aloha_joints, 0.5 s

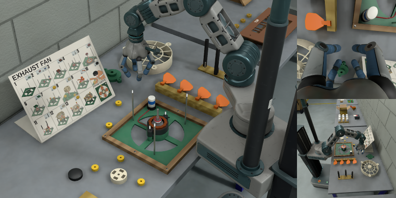R joints 31 -52 33 91 0 57 -40, 602 68 899, -1 0 -100, 48 88 0, 52, tips 0 -35 158, 35 0 158, 0 35 157, -35 0 158. Torso joints 578. Base. Camera -609 1089 2024, 58 -52 -63, -67 -74 0
[0.545, -0.912, 0.578, 1.584, -0.002, 0.987, -0.700, 0.32, 0.000, -0.035, 0.158, 0.035, 0.000, 0.158, 0.000, 0.035, 0.157, -0.035, 0.000, 0.158, 0.578, 0.000, 0.000, 0.000]

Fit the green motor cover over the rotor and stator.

[0.262, -0.504, 0.986, 0.948, 0.006, 1.209, -0.836, 0.32, 0.000, -0.035, 0.157, 0.036, 0.000, 0.158, 0.000, 0.035, 0.157, -0.035, 0.000, 0.158, 0.578, 0.000, 0.000, 0.000]
